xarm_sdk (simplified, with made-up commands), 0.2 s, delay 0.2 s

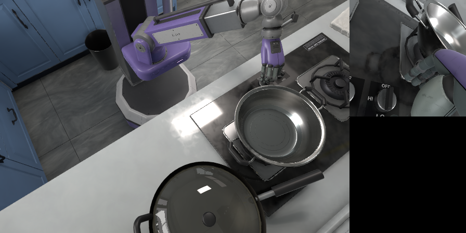R 583 223 884, 0 0 -100, 91 -40 0, 60, tips 15 10 122, 21 85 123, 4 85 123, -13 86 120, -27 87 105. Camera 814 -334 1574, -36 21 -91, 56 83 -3
arm.set_servo_cartesian([582.8, 222.6, 884.2, 179.9, 0.0, 66.2])
arm.set_gripper_position(550)
arm.move_thumb(15.1, 9.7, 122.2)
arm.move_index(20.9, 84.9, 122.9)
arm.move_middle(3.6, 85.1, 122.9)
arm.move_ring(-12.6, 85.5, 119.7)
arm.move_little(-27.5, 86.9, 105.0)

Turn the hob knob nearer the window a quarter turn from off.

arm.set_servo_cartesian([590.2, 221.6, 862.2, 179.8, 0.1, 66.2])
arm.set_gripper_position(547)
arm.move_thumb(15.0, 10.6, 122.2)
arm.move_index(20.9, 84.3, 122.8)
arm.move_middle(3.6, 85.3, 122.9)
arm.move_ring(-12.6, 85.1, 119.6)
arm.move_little(-26.9, 86.5, 105.1)
